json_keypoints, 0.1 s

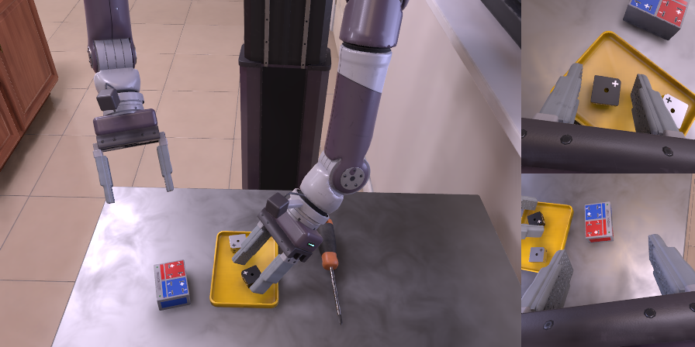R 497 -212 136, 66 27 -70, 38 -93 0, 82. L 565 -26 35, 39 -59 -70, -84 -55 -1, 54. Camera 1011 16 660, -74 -5 -67, -8 100 1
{"right": {"points": [417.1, -244.2, 220.1, 477.4, -164.5, 136.3, 516.2, -259.2, 136.6]}, "left": {"points": [518.1, 44.6, 120.0, 534.3, -46.5, 35.3, 595.9, -6.2, 35.7]}}

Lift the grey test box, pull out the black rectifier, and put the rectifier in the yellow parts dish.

{"right": {"points": [417.2, -244.2, 220.1, 477.5, -164.5, 136.3, 516.3, -259.2, 136.6]}, "left": {"points": [514.8, 48.8, 133.8, 531.1, -42.4, 49.1, 592.7, -2.1, 49.5]}}
